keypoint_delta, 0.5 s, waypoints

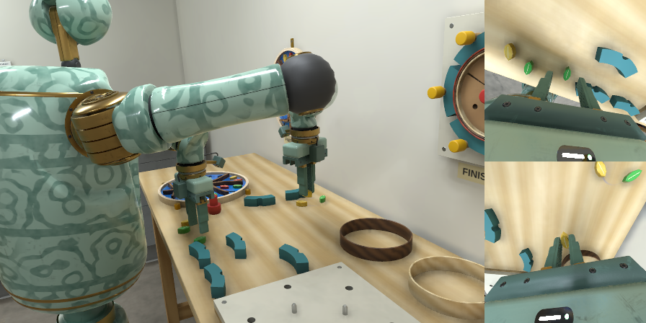R 133 316 869, 0 100 0, 75 0 67, 15. L -134 367 826, 0 100 -1, 55 -1 -84, 48. Base. Camera 416, -2 26 97, 100 8 0

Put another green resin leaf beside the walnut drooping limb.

R500500500511500511489500491 L499516495493500511511500493 B500500500
